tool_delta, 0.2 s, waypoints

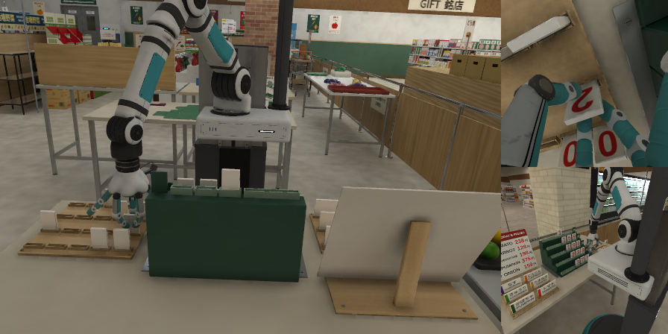R -302 486 890, 0 100 0, 19 0 -98, 21, tips 0 -19 146, 113 -37 129, 11 15 147, -11 15 147, -111 -36 131. Base. Camera 531, 1 34 94, 100 -4 0

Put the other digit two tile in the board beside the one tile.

R500500500500500500491t500504500i501500500m497496500r503496500l498499498 B500500500
